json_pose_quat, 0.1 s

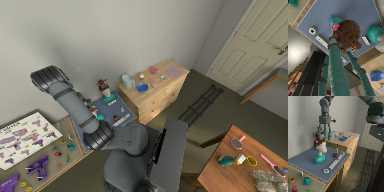R 555 -73 262, -4 1 -100, 89 -45 -4, 79. Base. Camera -30 100 980, 24 -56 -79, -92 -39 0
{"arm": {"position": [0.555, -0.073, 0.262], "rotation": [0.015, -0.853, -0.522, 0.011], "gripper": 0.079}, "base": [0.000, 0.000, 0.000]}

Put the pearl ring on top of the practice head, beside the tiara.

{"arm": {"position": [0.555, -0.073, 0.267]}}
